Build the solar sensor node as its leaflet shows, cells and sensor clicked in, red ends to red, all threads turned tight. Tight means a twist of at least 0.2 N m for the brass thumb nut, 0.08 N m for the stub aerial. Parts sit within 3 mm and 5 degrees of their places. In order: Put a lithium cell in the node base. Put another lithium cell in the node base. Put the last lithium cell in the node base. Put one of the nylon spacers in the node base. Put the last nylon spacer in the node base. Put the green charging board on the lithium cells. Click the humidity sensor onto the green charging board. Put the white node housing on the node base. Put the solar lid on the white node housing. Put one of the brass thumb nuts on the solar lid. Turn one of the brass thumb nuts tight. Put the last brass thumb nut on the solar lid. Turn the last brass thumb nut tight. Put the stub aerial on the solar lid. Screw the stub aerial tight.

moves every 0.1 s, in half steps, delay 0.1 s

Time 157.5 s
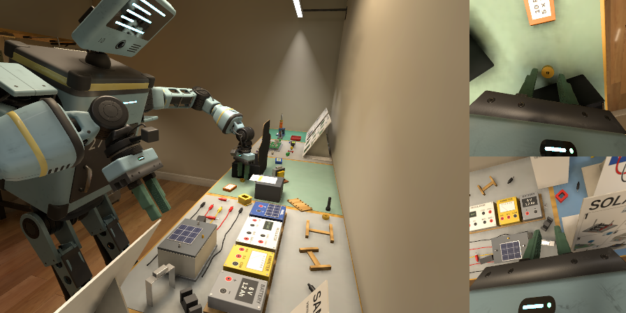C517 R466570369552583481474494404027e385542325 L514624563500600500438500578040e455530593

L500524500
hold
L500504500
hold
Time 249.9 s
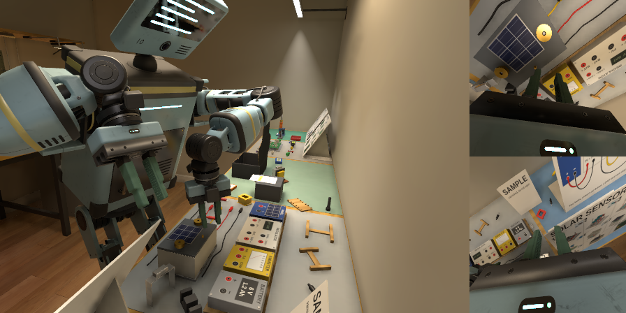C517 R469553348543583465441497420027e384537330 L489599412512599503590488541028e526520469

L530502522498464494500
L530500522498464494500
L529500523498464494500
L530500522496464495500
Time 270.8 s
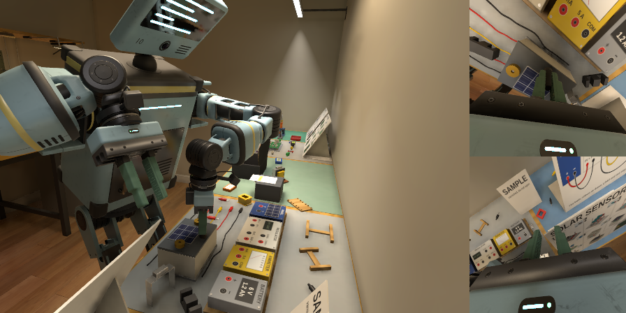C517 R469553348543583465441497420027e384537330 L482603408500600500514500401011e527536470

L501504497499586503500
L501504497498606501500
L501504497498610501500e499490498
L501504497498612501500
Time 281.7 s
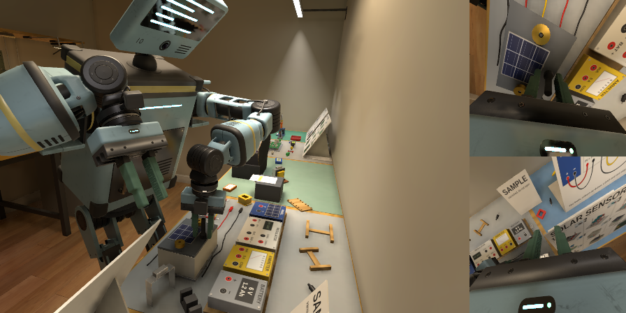C517 R469553348543583465441497420027e384537330 L483607408499600500600501495028e526531469

L500500500502400499500
L500500500502396499500e500498500
L502500499502396499500
L502500499502396499500
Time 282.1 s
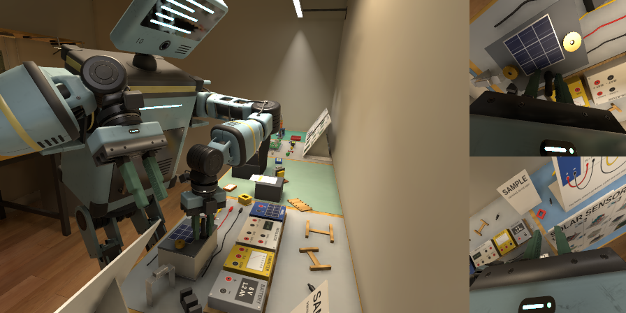C517 R469553348543583465441497420027e384537330 L483607408499600500578501563028e526532469

L500500500502396499500
L500500500502396499500
L500500500503396501500
L500500500503396501500
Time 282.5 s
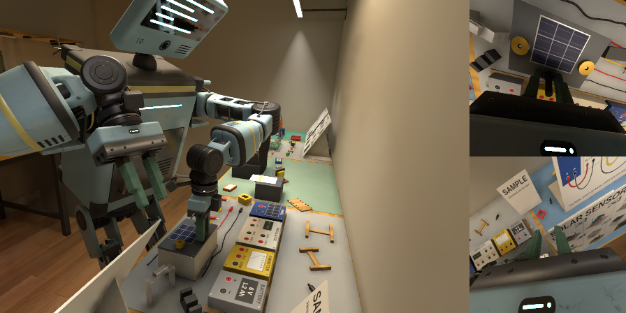C517 R469553348543583465441497420027e384537330 L483607408499600500512500599028e526533469

L500500500502396499500
L500500500502396499500
L500500500502396499500e501500502
L500500500502396499500
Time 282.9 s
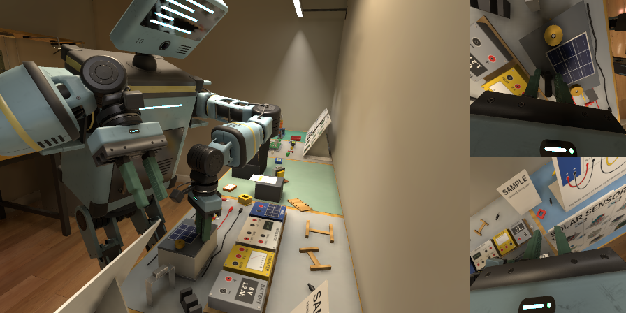C517 R469553348543583465441497420027e384537330 L483607408498600500439499579028e527535470

L500500500502396499500
L501502502502396499500
L500500500502398499500
L500500500502398499500
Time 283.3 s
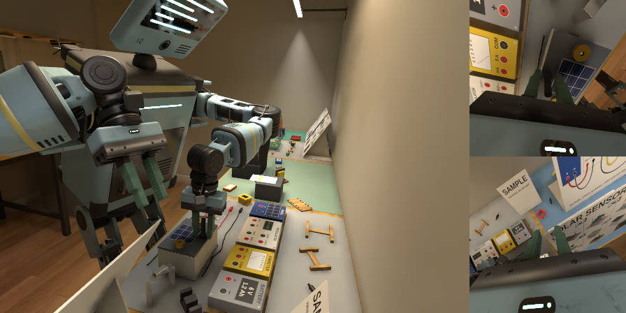C517 R469553348543583465441497420027e384537330 L483607408499600500401499514028e527536470

L500500500502396499500
L500500500502396499500
L500500500502396499500
L500500500502396499500e500504500
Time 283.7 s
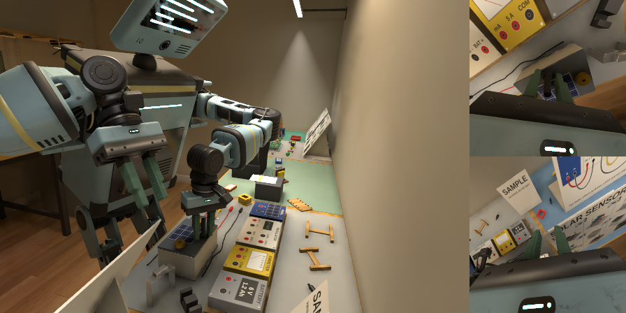C517 R469553348543583465441497420027e384537330 L483607408499600500419499441028e527538471

L500500500502396499500
L500500500502396499500
L500500500503396501500
L500500500503396501500
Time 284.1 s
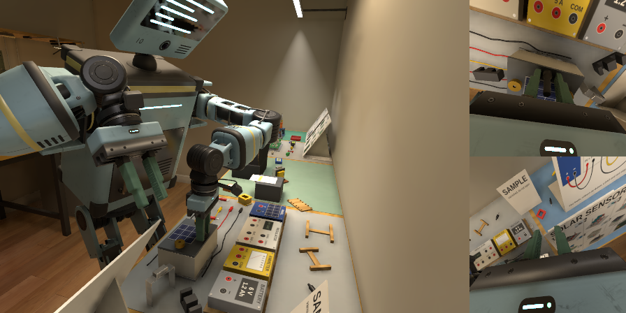C517 R469553348543583465441497420027e384537330 L483607408499600500484500401028e527540471

L500500500502396499500
L500500500502404499500
L500500500502440499500
L500500500500478500500
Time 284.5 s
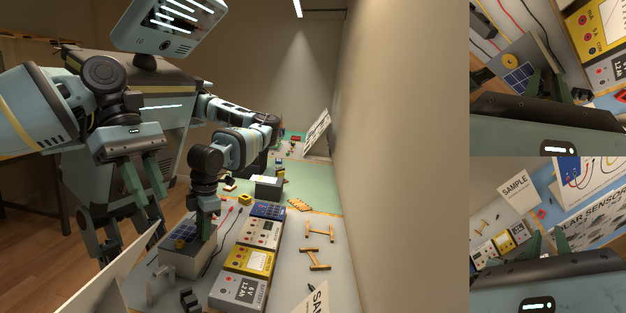C517 R469553348543583465441497420027e384537330 L483607408499600500553501415028e527543472

hold
L500500500500500500472
L500502500
hold
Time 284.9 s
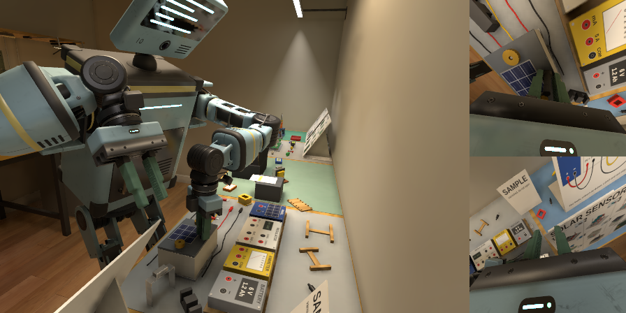C517 R469553348543583465441497420027e384537330 L483607408499600500556501417018e527543472

hold
L500502500500508500500
L500502500500546500500e501488497
L500502500498586501500
L499502498498606501500
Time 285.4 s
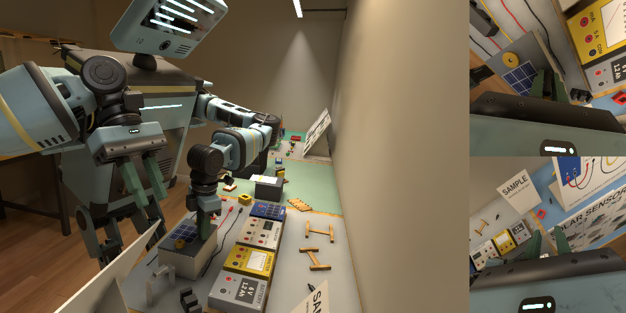C517 R469553348543583465441497420027e384537330 L483607408499600500544501410017e527542471

L499502498498610501500
L499502498496612501500
L499502498496612501500
L499502498496610501500e502486499
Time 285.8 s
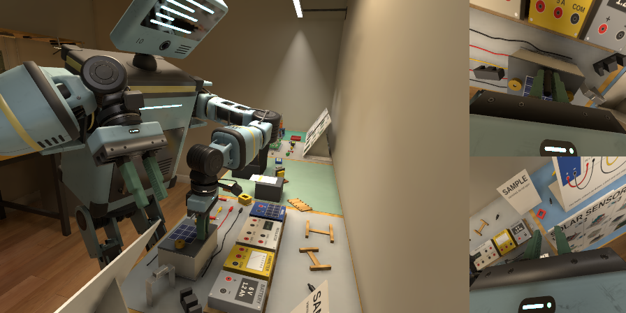C517 R469553348543583465441497420027e384537330 L483607408499600501466501406017e527540471

L499502498496610501500
L499502496494612502500
L499502496494612502500
L499502496497610503500
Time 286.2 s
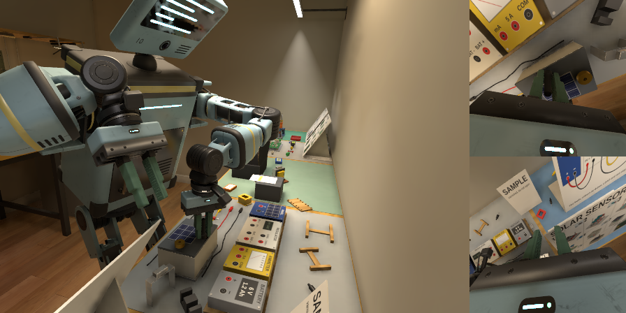C517 R469553348543583465441497420027e384537330 L483607408500600501408500461017e527537470

L499502496497610503500
L499502496497610503500e501488497
L499502496497610503500
L497502497496612501500
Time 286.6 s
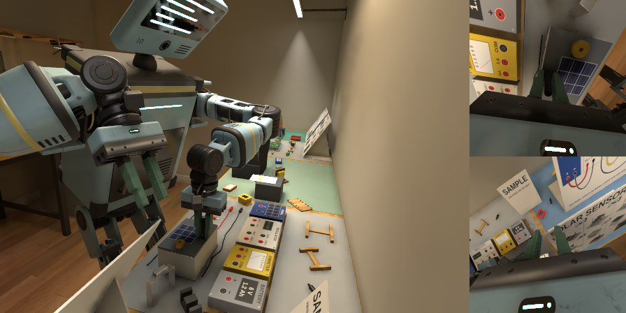C517 R469553348543583465441497420027e384537330 L483607408500600501409499541017e527535470

L497502497496612501500
L497500497497610503500
L497500497497610503500
L497500497496612501500
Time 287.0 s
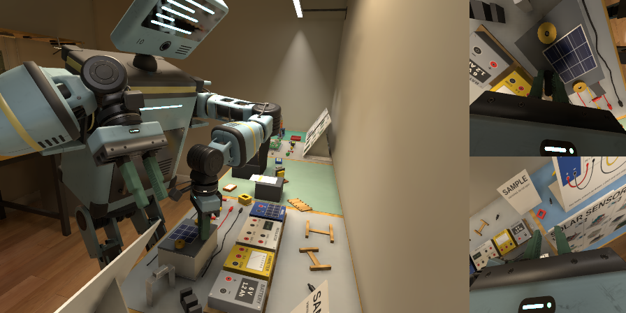C517 R469553348543583465441497420027e384537330 L483607408499600501468499595017e527534469

L497500497496612501500
L497500497496610501500e499490498
L497500497496610501500
L497500499496610501500
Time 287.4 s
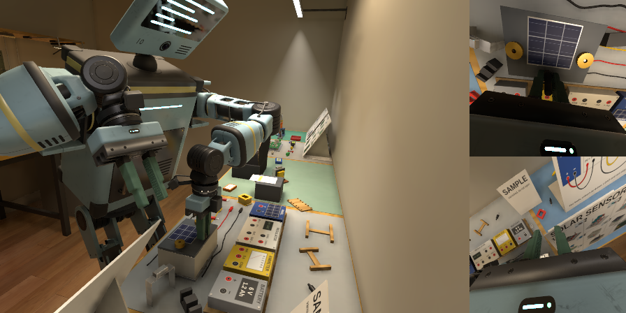C517 R469553348543583465441497420027e384537330 L483607408499600501548500588017e526532469

L497500499497610503500
L497500499497612503500
L497500499497612503500
L497500499496610501500e499492498
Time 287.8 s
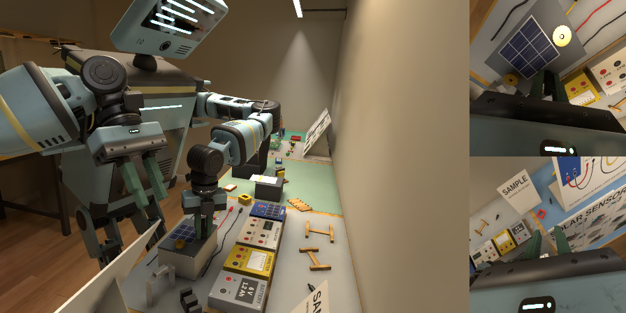C517 R469553348543583465441497420027e384537330 L483607408499600501597500525017e526531469

L497500499498602501500
L497500499498564501500
L497500499499524503500
hold
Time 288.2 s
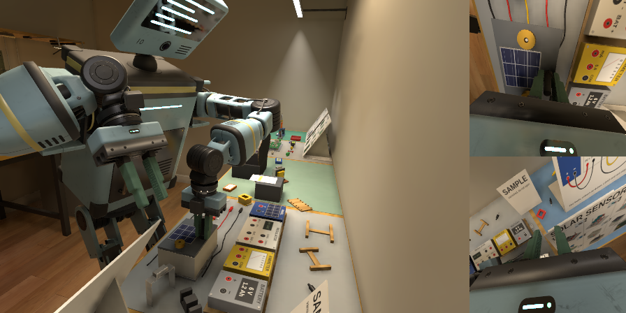C517 R469553348543583465441497420027e384537330 L483607408499600500591501458017e526530468

hold
L497498499500500500511
L497498499500492500500
L500498500501456502500
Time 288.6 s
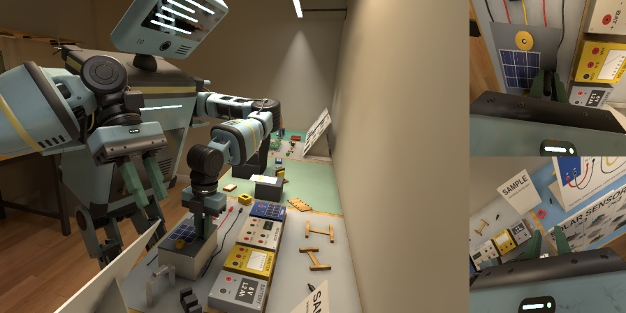C517 R469553348543583465441497420027e384537330 L483607408499600500590501456022e526530468

L503500501503420501500
L503500501502402499500
L500500500502398499500
L500500500502398499500
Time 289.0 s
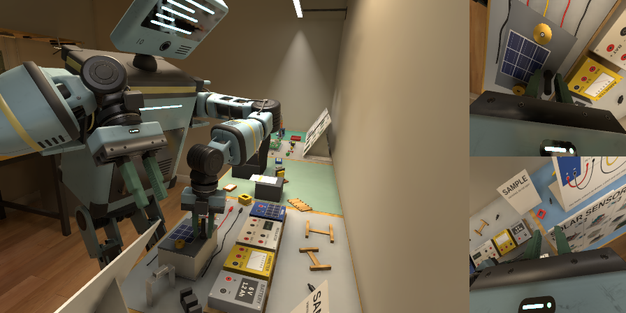C517 R469553348543583465441497420027e384537330 L483607408499600500600501504028e526531469

L500500500502400499500
L500500500502400499500
L500500500503398501500e501500502
L500500500502398499500
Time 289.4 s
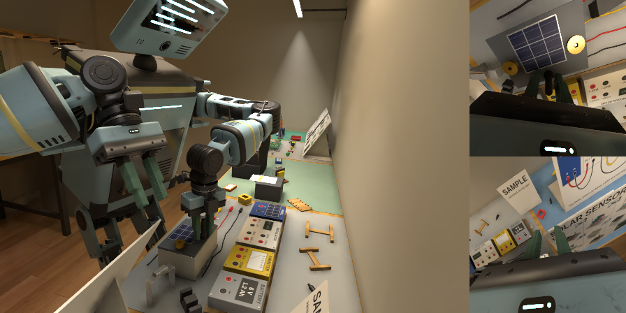C517 R469553348543583465441497420027e384537330 L483606408499600500570500571028e526532469

L500500500502398499500
L498502501502400499500
L500500500502400499500
L500500500500398500500
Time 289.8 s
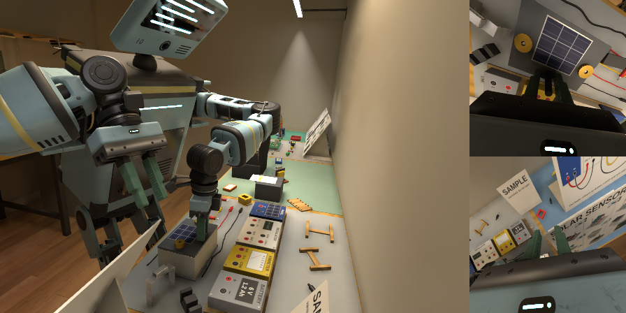C517 R469553348543583465441497420027e384537330 L483607408499600501502499600028e526533469

L500500500500398500500
L500500500502398499500
L500500500502400499500
L500500500502400499500e500500500
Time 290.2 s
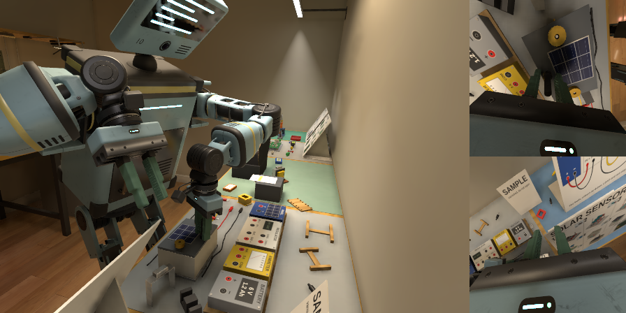C517 R469553348543583465441497420027e384537330 L483607408499600500433499574028e527534470

L500500500503398501500
L500500500503398501500
L500502500502406499500
L500500500502440499500
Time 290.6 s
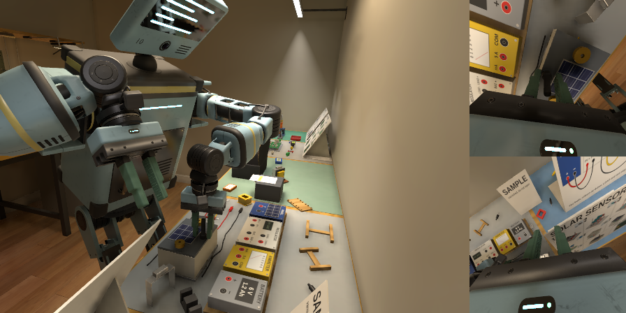C517 R469553348543583465441497420027e384537330 L483607408498600500400498508028e527535470

hold
hold
L500500500500500500472
L500502500
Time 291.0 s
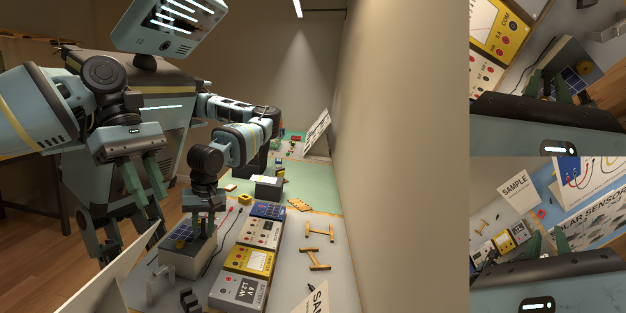C517 R469553348543583465441497420027e384537330 L483607408499600501402499481028e527536470

hold
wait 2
L498504501
L497508499498508501500
L497508499498542501500
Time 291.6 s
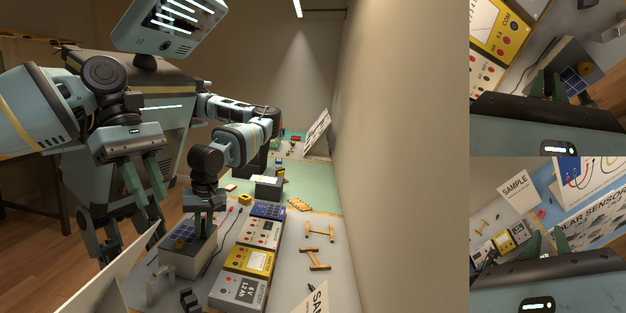C517 R469553348543583465441497420027e384537330 L483607408499600501402499481017e527536470

L497508499498580501500
L498508501498598501500
L498508501498600501500
L498508501498600501500e499492498
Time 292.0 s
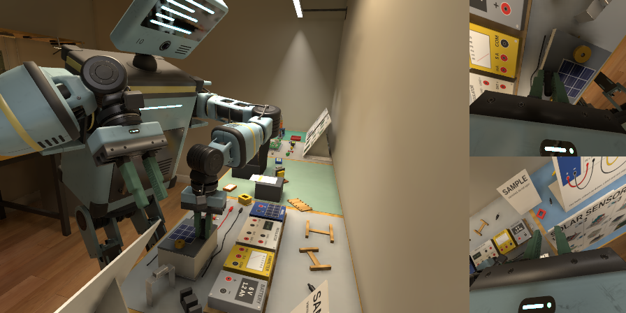C517 R469553348543583465441497420027e384537330 L483607408499600500404499529017e527535470

L499508498498602501500e499490498
L499508498498602501500
L499508498496602501500
L499508498496602501500
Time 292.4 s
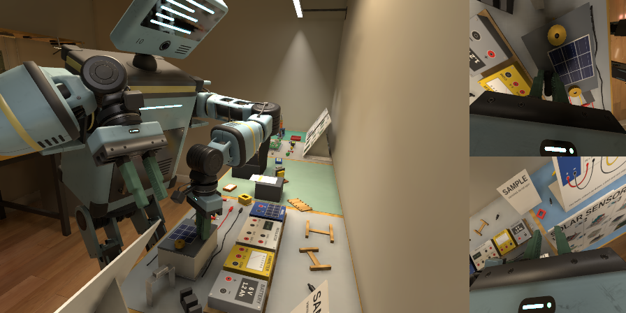C517 R469553348543583465441497420027e384537330 L483607408500600501449499586017e526533469

L499508498498602501500
L499506498498600501500
L499506498496600501500
L499506498496602501500
